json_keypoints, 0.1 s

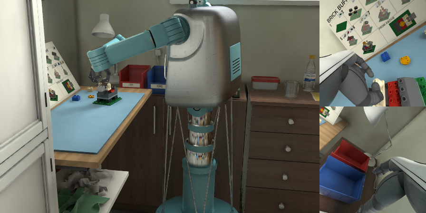R 300 -468 284, 0 0 -100, 100 0 0, 96, tips 15 -12 123, 21 106 124, 4 106 125. L 472 154 103, 0 0 -100, -85 -53 -1, 8, tips 18 -30 106, 18 -62 108, 7 -44 63. Base. Camera -590 1696 557, 41 -86 -29, -90 -43 0
{"right": {"points": [300.0, -467.6, 404.3, 242.0, -467.6, 284.3, 358.0, -467.6, 284.3], "thumb": [15.0, -12.0, 123.1], "index": [21.2, 105.6, 124.3], "middle": [4.1, 106.3, 125.3]}, "left": {"points": [471.5, 153.0, 222.8, 460.2, 146.0, 102.7, 484.0, 161.0, 102.9], "thumb": [18.0, -30.1, 106.3], "index": [18.0, -62.2, 108.0], "middle": [6.8, -44.2, 63.3]}, "base": [0.0, 0.0, 0.000]}

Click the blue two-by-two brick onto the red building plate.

{"right": {"points": [300.1, -467.7, 404.2, 242.1, -467.7, 284.2, 358.1, -467.7, 284.2]}, "left": {"points": [518.3, 159.6, 234.8, 505.8, 153.5, 114.7, 532.0, 166.7, 114.9], "thumb": [18.1, -29.7, 106.4], "index": [18.0, -65.2, 108.0], "middle": [6.8, -43.2, 68.3]}}
